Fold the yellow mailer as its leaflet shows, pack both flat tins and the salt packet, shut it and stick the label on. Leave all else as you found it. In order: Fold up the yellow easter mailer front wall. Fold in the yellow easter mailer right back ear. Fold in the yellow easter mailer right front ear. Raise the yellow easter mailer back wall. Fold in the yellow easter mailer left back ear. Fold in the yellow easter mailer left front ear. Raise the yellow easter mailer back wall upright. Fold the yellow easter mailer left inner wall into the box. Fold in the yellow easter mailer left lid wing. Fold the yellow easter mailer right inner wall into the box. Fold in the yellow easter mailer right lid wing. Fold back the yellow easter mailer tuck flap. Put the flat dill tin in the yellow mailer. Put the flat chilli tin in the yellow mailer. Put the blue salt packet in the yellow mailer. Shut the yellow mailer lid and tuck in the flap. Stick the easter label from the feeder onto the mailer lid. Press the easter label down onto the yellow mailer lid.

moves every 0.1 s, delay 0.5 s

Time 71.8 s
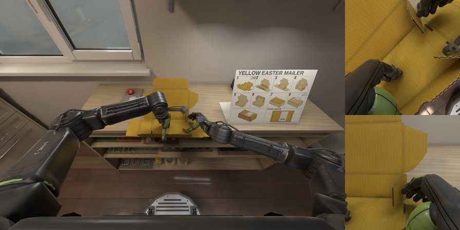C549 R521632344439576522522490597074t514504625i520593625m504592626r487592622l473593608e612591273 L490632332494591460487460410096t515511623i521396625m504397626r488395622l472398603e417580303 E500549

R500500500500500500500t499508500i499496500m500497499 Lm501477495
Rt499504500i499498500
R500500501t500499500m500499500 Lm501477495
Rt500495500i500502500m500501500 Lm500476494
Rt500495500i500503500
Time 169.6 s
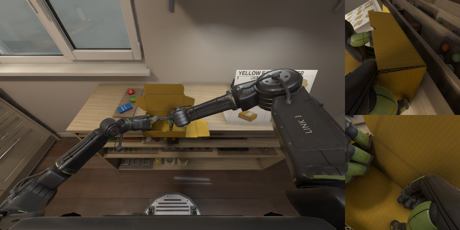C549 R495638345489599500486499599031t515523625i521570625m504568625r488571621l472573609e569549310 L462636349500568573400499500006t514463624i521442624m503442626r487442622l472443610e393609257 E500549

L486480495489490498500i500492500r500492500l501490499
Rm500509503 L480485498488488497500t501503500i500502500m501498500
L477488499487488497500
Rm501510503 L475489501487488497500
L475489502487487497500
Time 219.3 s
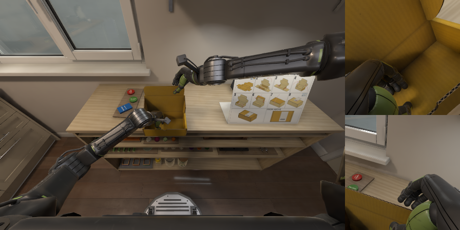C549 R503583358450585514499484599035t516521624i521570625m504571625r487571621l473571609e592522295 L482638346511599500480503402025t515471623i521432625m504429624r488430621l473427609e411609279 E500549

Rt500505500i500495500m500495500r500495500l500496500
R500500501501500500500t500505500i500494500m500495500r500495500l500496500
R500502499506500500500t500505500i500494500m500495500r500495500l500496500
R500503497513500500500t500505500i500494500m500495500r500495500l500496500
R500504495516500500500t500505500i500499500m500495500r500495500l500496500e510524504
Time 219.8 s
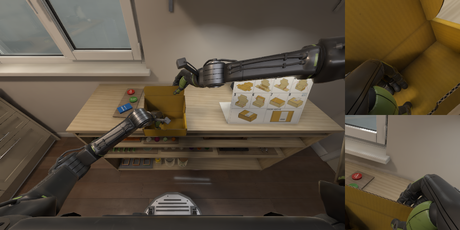C549 R503583358450585514499483599021t515527624i521563626m504563625r487564622l472563609e592522295 L482638346511599500480503402025t515471623i521432625m504429624r488430621l473427609e411609279 E500549

R500503495517500500500t500505500m500495500r500495500l500495500e508524504
R499504497517500501500t500505500i500501499m500495500r500496500e506528505
R499506499517500501500t500505500m500499500r500497500e505529505
R499507499518500500500t500505500e503528505
R499508499518500500500t500504498i500496499m501498498r500497500l500497500e501528505
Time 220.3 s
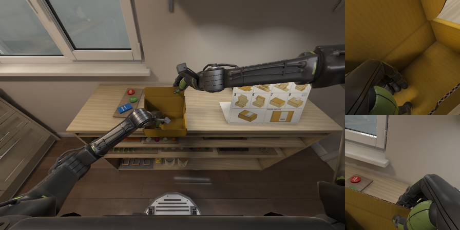C549 R503584358450583525499471596007t515534624i521556626m504556625r487556622l472557609e596529296 L482638346511599500480503402025t515471623i521432625m504429624r488430621l473427609e411609279 E500549

R499510498517500500500t500508497i500492498m501495498r500497500
R499512496516500500500t500512494i499488496m501493497
R499514496516500500500i499488496l501499500
R499516497517500499500t499511496r501497499e496527504 Le501505494
R499519498517500499500i500490497l502498499e494526504
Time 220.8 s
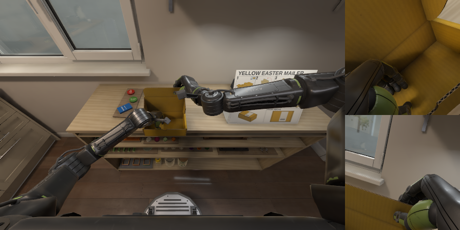C549 R503585357449570550499442581001t516540625i521558626m503554626r487551622l472553609e598543298 L482638346511599501480503402025t515471623i521432625m504429624r488430621l473427609e410609279 E500549

R499521500516500499500e492526504
R499524502516500499500t499510497m500495498l501499499e490527504 Lt501501501
R499526503515501499500
R499528504515501499500
R499527505514500500500
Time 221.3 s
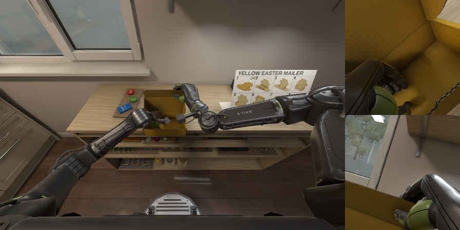C549 R503588355449550570500419558000t517543623i521558626m504553626r487550622l472551610e597557300 L482639346511599501480503402025t515470623i521432625m504429624r488430621l473427609e411610279 E500549

R499524505508500500500t498507497r501493497l501497499
Lt501502501
hold
hold
Lt501502501
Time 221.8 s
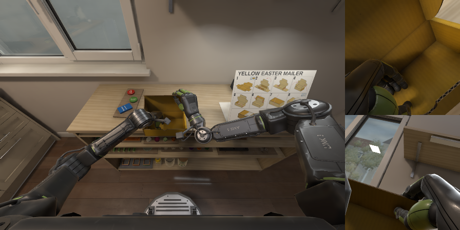C549 R503593355448524582500404528000t518546623i522559626m504556627r487554624l472555610e593569301 L482639346511599501480503402025t515470623i521432625m504428624r488430621l473427609e411610279 E500549

hold
hold
L500501502500500500500
hold
hold
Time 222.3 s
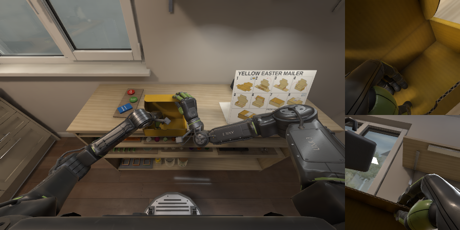C549 R503595355448518584500402521000t517542624i522555625m504557628r486557625l472556610e591571301 L482639346511599501480503402025t515470623i521432625m504428624r488430621l473427609e411610279 E500549

L499502500
Rt501512495i499494498l501496499
L500500500
hold
hold
hold
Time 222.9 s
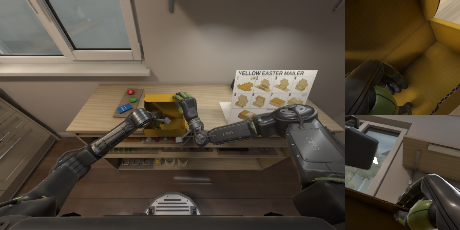C549 R503595354449518584500402521000t516541624i522555625m504557628r486557625l472556610e592571301 L483638346511599501480503402025t515472623i521432625m504431625r488430621l473427609e411610278 E500549

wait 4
R500509501496500500500r502492497
R500505499490500500500t500506498i500497499m500496498r501495498l500498499 Lt500501500m500499500r500499500
R500499497485500500500t500499500i500501500m500501500r499500500l500501500 Lt500504500i500498500m500498500r500498500l500499500
R500495496483500500500t500498500i500503500m500502500r500502500l500502500 Lt500506501i500496501m500496501r500497500l500498500
R500493496483500500500t500496500i500504500m500504500r500504500l500504500 Lt500507501i500496500
R499491496484500500500t500488500i500510499m501511499r501516499l501515499e507480499 L500499499t500507501i500497500m500496501
R499489496485500500500t499476501i500522499m501523497r502523496l502524498 Lt500508501
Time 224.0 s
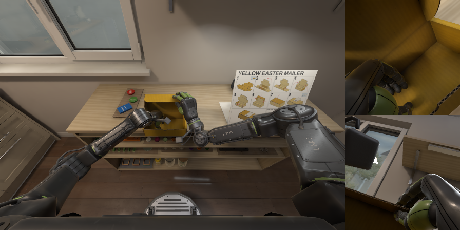C549 R503595354449520584500403523000t516541624i521555625m504557628r486558625l472556610e593570300 L483638346511599501480503402025t515472623i521432625m504431625r488430621l473427609e411610279 E500549

R500488496487500499500t499478501i499522499m501519498r502516497l501519499 Lt500507501
R500487496488500499500i499515499m500511498l500512499 Lt500506501m500498500
R500488497489500500500i500503500r500501499l499503500 Lt500506501m500499500
R500487496489500500500 Lm500501500
R500486488490500500500e504480497
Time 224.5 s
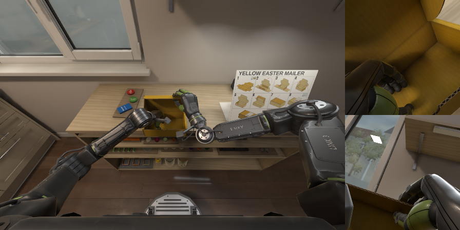C549 R503592352449542575500413549015t516534624i521563625m504565627r486568625l472566610e597561298 L483638346511599501480503402033t515476624i521428625m504428625r488427622l473425609e411610278 E500549

R499482480492500500500e503480497
R500481476493500500500m500499500e503480496
R504483478493500499500 L499502499
R522491489491499497500 L498509504498499500500t500502500
R541500500489498495500 L497515511497498501500
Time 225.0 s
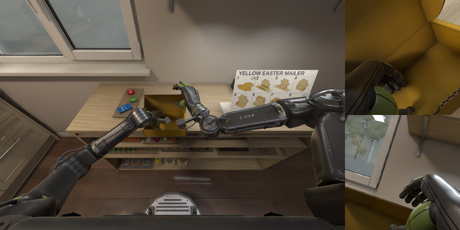C549 R503586349449558564500426567050t515515625i521580625m504580625r487580622l472582609e600552296 L483638345511599501480503402038t515480624i521427625m504426625r488427622l473425609e411609278 E500549

R552505506488497494500e544486451 L498516517498498501500t499499500
R554507509487497494500e538485449 L498515521499498501500t499495500i500501500m499498500
R552507510486497494500e530489452 L497513523t500488499i500503500m500499500
R550507508487497494500e524497456 L496512524499498500500t501482498i500506499m500500499
R547509500492499493500e523512458 L496511523t501480497i500507499m500501500
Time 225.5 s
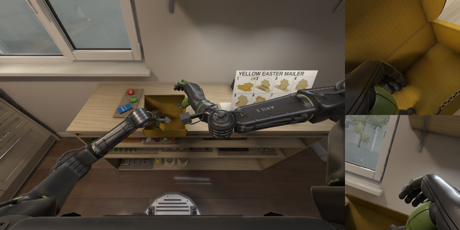C549 R509580341451569553497437578050t515515625i521580625m504579625r487580621l472582609e611544288 L483639347512599500481502402040t516484625i521427625m504429625r488427622l473425609e413609280 E500549

R546512491497501491500e521522458 L497509522500498500500t500482497i500504499
R546515487499501489500e517524458 L498507520t500486498m500499501
R546515486499501489500e514525457 L498502516t500498500i500498500
R545515484499501490500 L498494508t499511502i500493501m499493502
R546514484499501489500 L498487502t499511502m499492502
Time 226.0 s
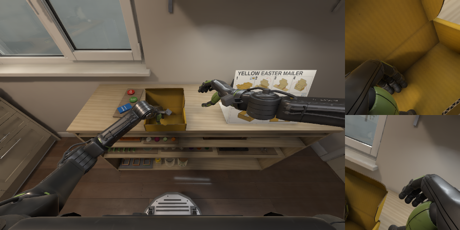C549 R538584343457584534487457589050t515515625i521580625m504579625r487580621l472582609e626541263 L482639358511599498484500401037t516483624i521431625m505431624r488427622l473425609e417607286 E500549

R546514484500501489500 L499487499i500495501m499494502
R546514483500501489500 L499492498m500498501
R546514483499501490500e498520462 Lm500501500
R543512486499501490500e497518467
R527508491 L499499500
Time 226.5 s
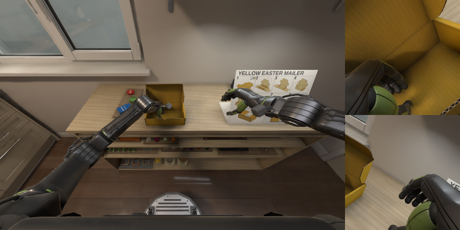C549 R564592335473591533482462591050t515515625i521580625m504579625r487580621l472582609e633554238 L482638365510599499485500401028t515473623i521430625m504429625r488427621l473425609e419604288 E500549

hold
R500499500500500499500
hold
hold
hold
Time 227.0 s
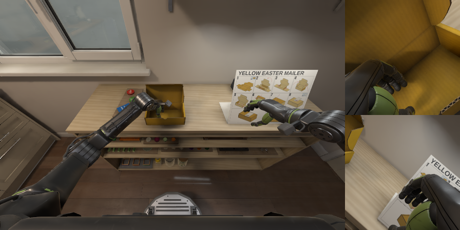C549 R589600327490594532477466591050t515515625i521580625m504579625r487580621l472582609e632564221 L482635365510599499485500401037t515479624i521427625m504427625r488427621l473425609e419604289 E500549

R499499497
R499498497 L498499499
hold
hold
hold
